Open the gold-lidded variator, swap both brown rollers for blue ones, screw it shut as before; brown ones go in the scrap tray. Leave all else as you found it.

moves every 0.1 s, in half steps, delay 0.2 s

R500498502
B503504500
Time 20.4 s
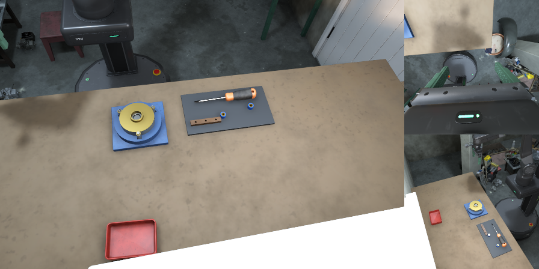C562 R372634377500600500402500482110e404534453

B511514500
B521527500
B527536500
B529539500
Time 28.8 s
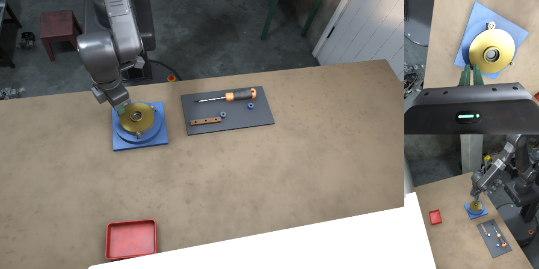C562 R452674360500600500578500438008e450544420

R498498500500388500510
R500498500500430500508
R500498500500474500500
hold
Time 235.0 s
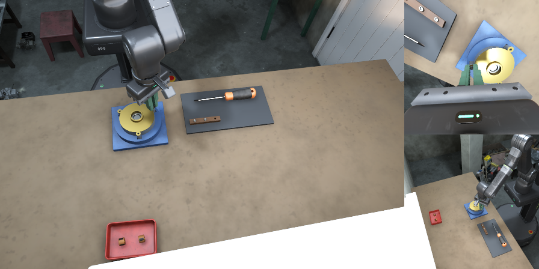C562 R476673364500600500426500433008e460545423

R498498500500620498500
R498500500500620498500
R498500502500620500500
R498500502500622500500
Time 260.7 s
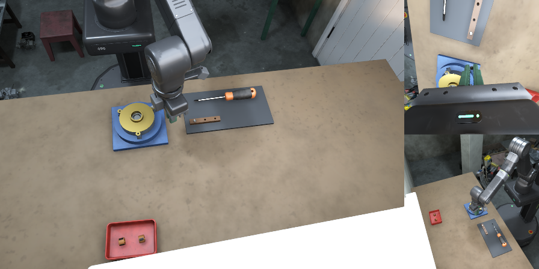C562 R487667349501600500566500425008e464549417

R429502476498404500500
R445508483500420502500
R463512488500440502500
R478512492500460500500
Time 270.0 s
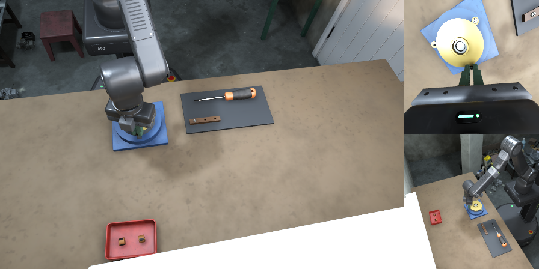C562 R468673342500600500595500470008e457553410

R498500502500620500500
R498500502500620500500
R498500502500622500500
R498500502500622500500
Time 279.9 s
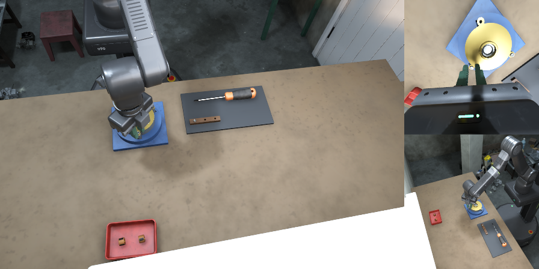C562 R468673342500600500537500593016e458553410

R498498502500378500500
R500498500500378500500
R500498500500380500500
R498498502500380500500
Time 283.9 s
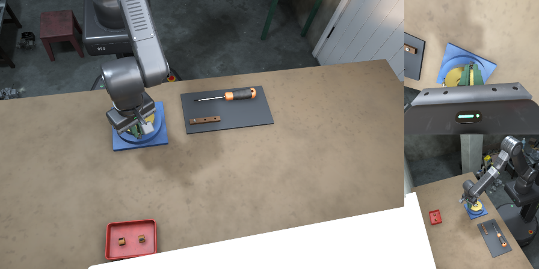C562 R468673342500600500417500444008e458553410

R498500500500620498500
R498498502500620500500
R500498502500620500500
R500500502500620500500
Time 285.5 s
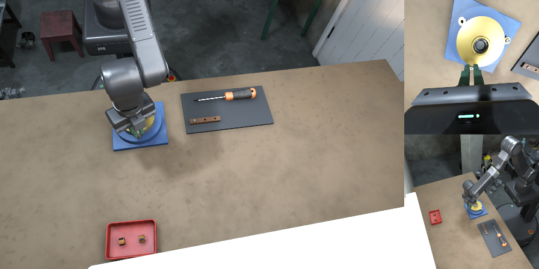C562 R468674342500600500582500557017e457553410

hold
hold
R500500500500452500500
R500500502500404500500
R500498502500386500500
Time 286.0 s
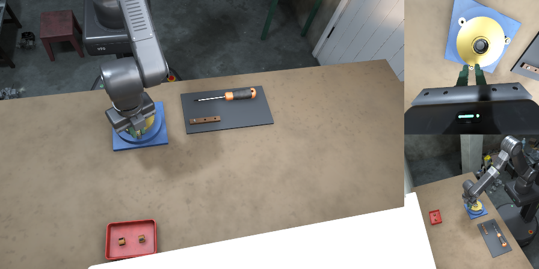C562 R468674342500600500574500567016e458553410

R498498502498386500500
R498498500500386500500
R498498502500384500500
R500500500500384500500
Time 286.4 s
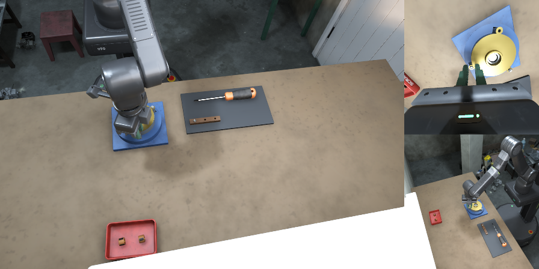C562 R468674342500600500509500600016e458553410

R500498502500386500500
R500498502500386500500
R498498502500384500500
R498500500500384500500
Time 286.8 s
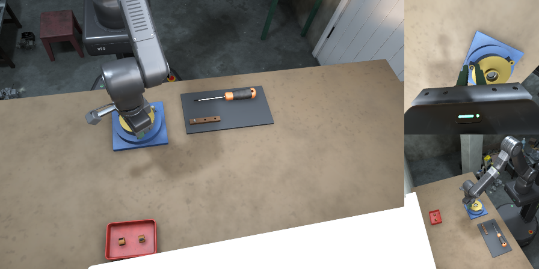C562 R468674342500600500423500564016e458553410

R498500500500386500500
R500498502500386500500
R500498502500384500500
R498498502500384500500
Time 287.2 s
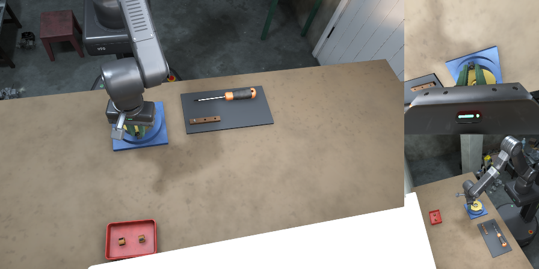C562 R468674342500600500401500484016e458553410

R498498502500386500500
R498498502500386500500
R500498500500384500500
R498500500500384500500
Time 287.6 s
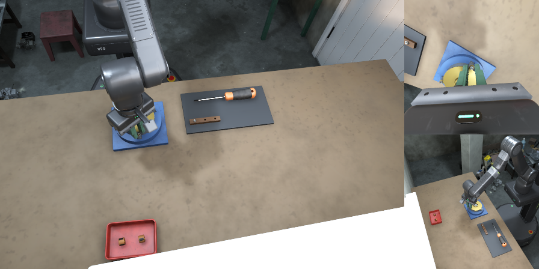C562 R468674342500600500439500421016e458553410

R498500502500386500500
R498498502500386500500
R500498502498392500485
R500498500498432500500
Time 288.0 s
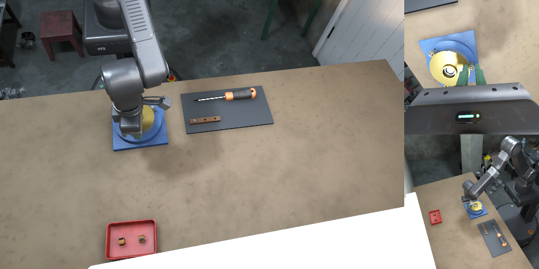C562 R468674342500600500519500402016e458553409

R498498502500476500500
hold
hold
hold
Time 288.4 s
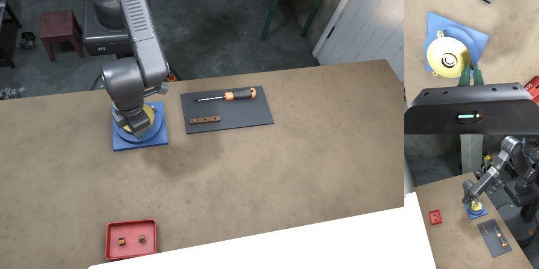C562 R468674342500600500557500418008e458553410

R500498502500508500500
R500498502500548500500
R500498500500590500500
R498498500500610500500
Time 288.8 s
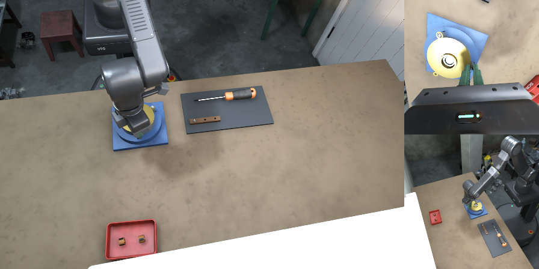C562 R468674342500600500551500414008e458553410

R498498500500614500500
R498498502500614500500
R498498502500616500500
R498498502500616500500
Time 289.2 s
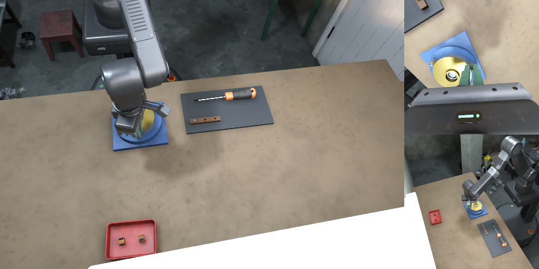C562 R468674342500600500464500407008e458553410

R498498502500614500500
R500498502500614500500
R500498502500616500500
R500498502500616500500
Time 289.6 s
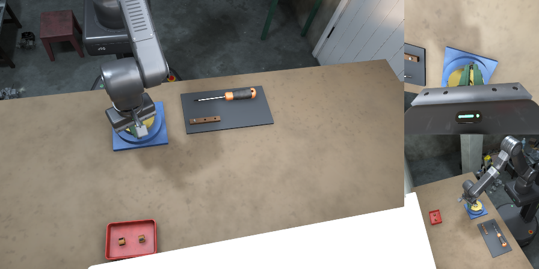C562 R468674342500600500410500457008e458553410

R498498502500616500500
R500498502500616500500
R500498500500616500500
R500498500500616500500
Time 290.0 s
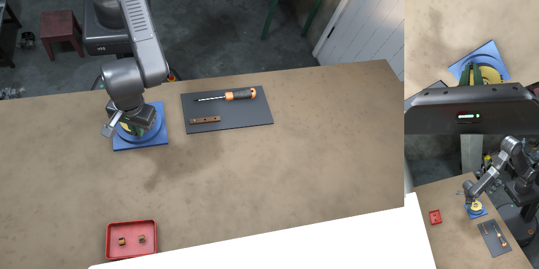C562 R468674342500600500408500540008e458553410

R498498502498614500500
R500498502498614500500
R500498502500616500500
R498498500500616498500
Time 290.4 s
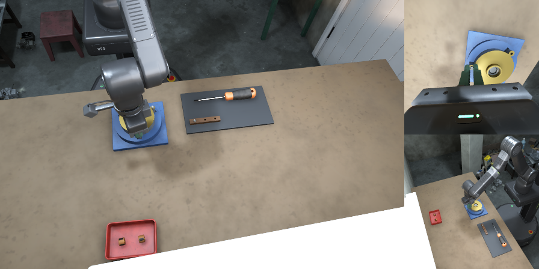C562 R468674342500600500470500595008e458553410

R498498500498616500500
R498498502500616500500
R500498502500608500510
R498498502500568500507
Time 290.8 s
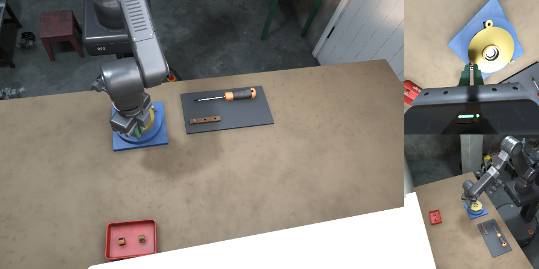C562 R468674342500600500552500585008e458553410

R500498502500526500500
hold
hold
hold
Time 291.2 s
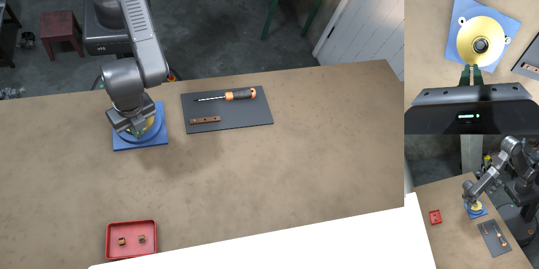C562 R468674342500600500582500557016e458553410

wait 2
R498494502
R500488502500492500500
R512480508500460500500
R525476513500424500500
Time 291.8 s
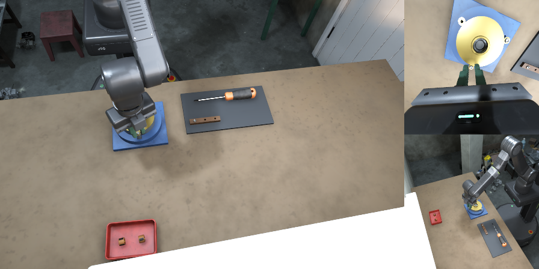C562 R468673342500600500582500557015e458553410

R539480520500402500500
R548488522500392500500
R554496523500388500500
R554500523500388498500
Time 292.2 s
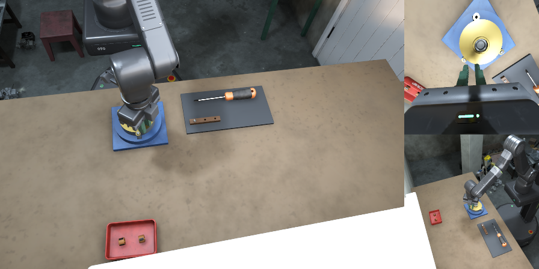C562 R474669345500600500537500593015e459551413

R553504526500388498500
R553506526500388500500
R553508526500386500500
R552510524500386500500
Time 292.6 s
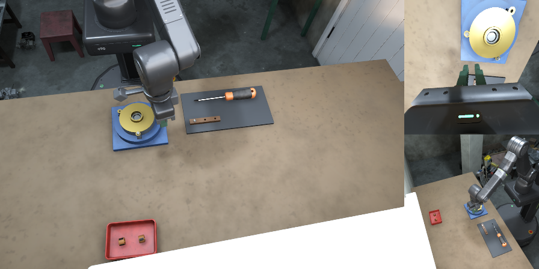C562 R486669349500600500456500590015e464550417

R550512524500388500500
R550514524500388500500
R548520522502388500500
R545524521502390500500
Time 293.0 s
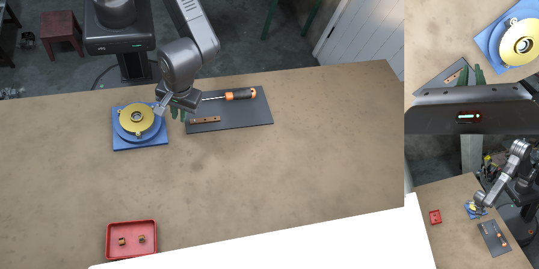C562 R499672355500600500401500516015e472552419

R536526517500404498500
R525524513500422498500
R510518508500444500500
R503512503500466500500
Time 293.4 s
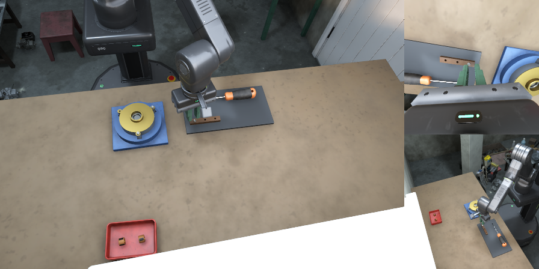C562 R506678358500600500412500453015e477554419

R500506502500484500500
hold
hold
hold
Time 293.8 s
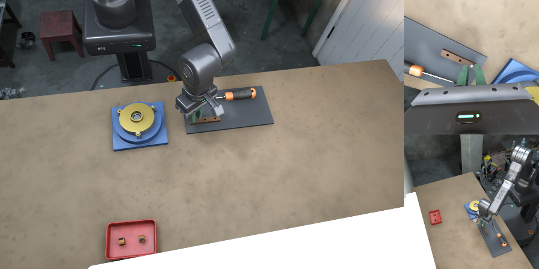C562 R508680359500600500424500435015e479556418

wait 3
R498506500
R498512500
R496514501
R496508501500500498485
R498502500
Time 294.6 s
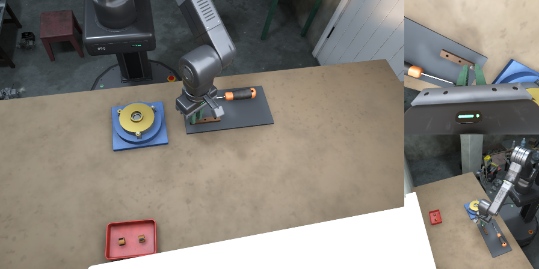C562 R508682359500600500424500435015e479557417

hold
hold
hold
R498498502
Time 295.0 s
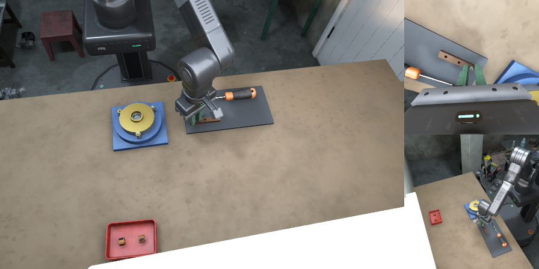C562 R508683359500600500424500435008e479557416

hold
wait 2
R498480500
R496462501500494500500
R480452502500466500500
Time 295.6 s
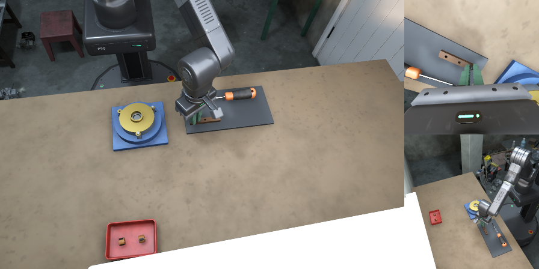C562 R508683359500600500424500435008e479557416

R460452503500434500500
R437456503500410500500
R421462503500398500500
R415468502498394500500
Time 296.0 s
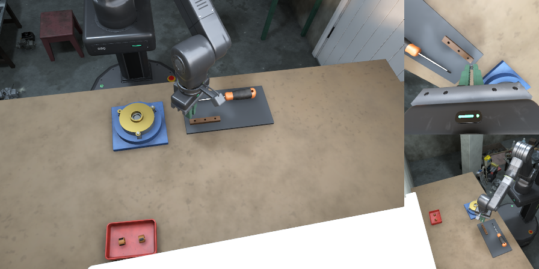C562 R502673359501600500450500413008e474552420

R411474503498392500500
R409480505500392502500
R409484505500392502500
R409488503498390500500
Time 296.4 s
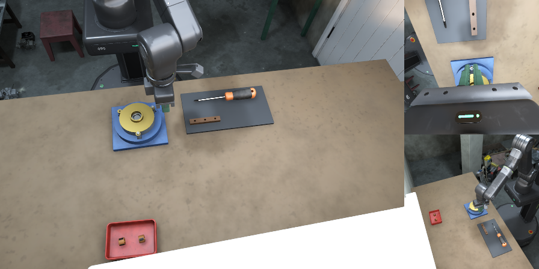C562 R484667359501600500527500404008e463546424

R409492503498392500500
R413498504500396502500
R421504505500404502500
R439512503500422500500
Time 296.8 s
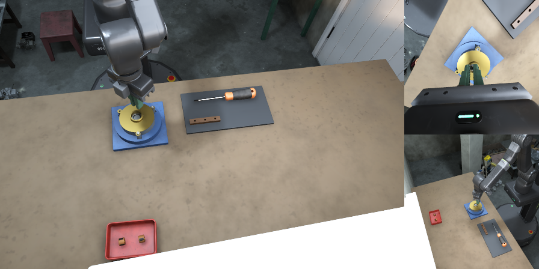C562 R464665359500600500588500452008e454542425

R460516503500442500500
R478516503500462500500
R490512502498478500500
R496506501498490500500
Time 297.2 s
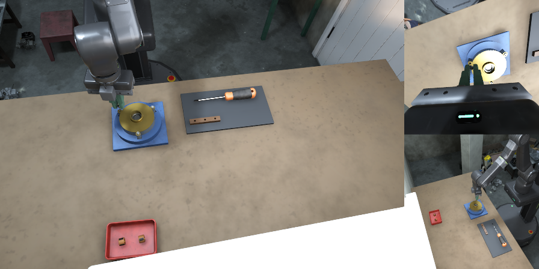C562 R453668360500600501600500503008e449542424

hold
R500500502
R500500502500500500500
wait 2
R500498502
